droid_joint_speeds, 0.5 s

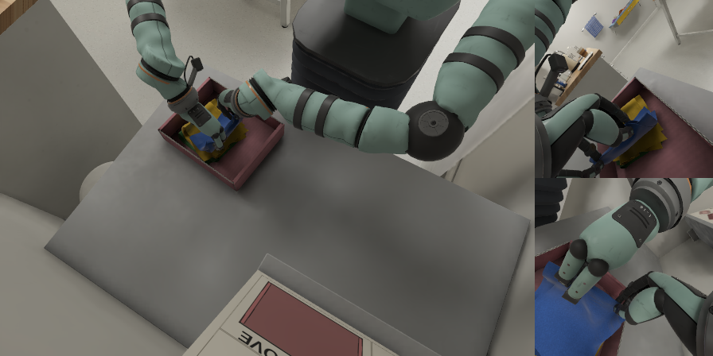R joints 53 56 -64 97 109 -56 -25, 451 -146 902, 0 0 -100, 18 98 0, 0, tips 14 37 102, 18 48 104, 3 48 104. L joints 73 16 -81 86 88 -50 6, 374 -144 901, 0 0 -100, -1 100 0, 0, tips 13 -37 102, 18 -49 104, 4 -49 104. Torso joints 315. Base. Camera 674 181 1598, -28 -23 -93, -57 82 -3

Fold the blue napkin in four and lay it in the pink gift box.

[0.00, -0.01, 0.00, -0.01, 0.00, 0.00, -0.01, 1.00, 0.000, 0.000, 0.000, 0.000, 0.000, 0.000, 0.000, 0.000, 0.000, -0.01, 0.00, 0.00, 0.01, -0.01, 0.00, 0.00, 1.00, 0.000, 0.000, 0.000, 0.000, 0.000, 0.000, 0.000, 0.000, 0.000, 0.000, 0.000, 0.000, 0.000]
